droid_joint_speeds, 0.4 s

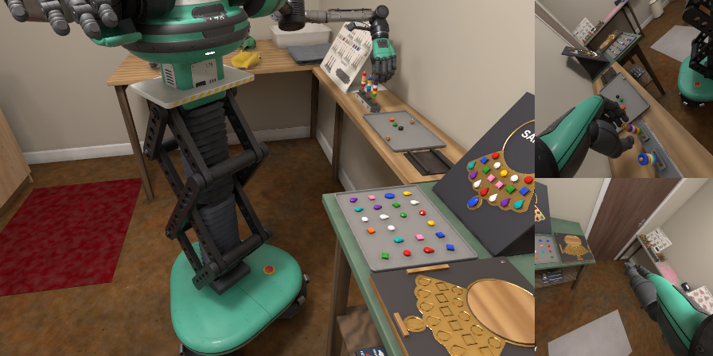R joints 66 111 -33 127 103 -76 25, 342 -377 1263, 0 0 -100, 100 0 0, 30, tips 55 104 74, 27 143 97, 5 153 102, -18 145 97, -40 123 85. L joints -43 50 60 69 98 -91 -98, 151 657 918, 1 1 -100, -72 69 0, 26, tips 15 -28 124, 21 -70 125, 4 -67 125, -13 -67 122, -27 -69 109. Torso joints 351. Base. Camera 799 -507 1334, -62 57 -55, 70 72 -4

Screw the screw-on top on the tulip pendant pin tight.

[0.00, 0.00, 0.00, 0.00, 0.00, 0.00, 0.00, 0.69, 0.000, 0.000, 0.000, 0.000, 0.000, 0.000, 0.000, 0.000, 0.000, 0.000, 0.000, 0.000, 0.000, 0.000, 0.000, -0.01, -0.04, 0.03, 0.05, -0.01, 0.04, 0.08, 0.74, 0.000, 0.004, 0.000, 0.000, 0.000, 0.000, 0.000, 0.000, 0.000, 0.000, 0.000, 0.000, 0.000, 0.000, 0.000, 0.000, 0.000, 0.000, 0.000]
